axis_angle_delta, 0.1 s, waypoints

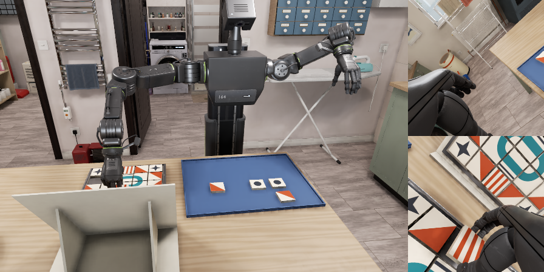R 570 -481 909, -14 0 -99, 99 0 -14, 46, tips 13 9 105, 20 67 105, 5 67 105, -8 36 47, -18 35 43. L 417 323 1187, 0 0 -100, -100 -1 0, 81, tips 13 10 103, 18 -89 104, 3 -90 105, -11 -90 102, -24 -88 86. Base. Camera 1355 -296 1475, -89 11 -44, 12 99 0

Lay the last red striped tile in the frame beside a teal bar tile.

right position: 0.0 0.1 0.0; rotation: 0.77 -0.63 -0.01 0.4; gripper: 3.1; thumb: 0.1 1.3 -0.1; index: 0.0 -0.6 -0.1; middle: 0.0 -0.6 -0.1; ring: 0.0 0.0 0.0; little: 0.0 0.0 0.0
left position: 0.0 0.1 0.0; rotation: -0.15 0.02 -0.99 0.5
base: 0.0 0.1 0.0
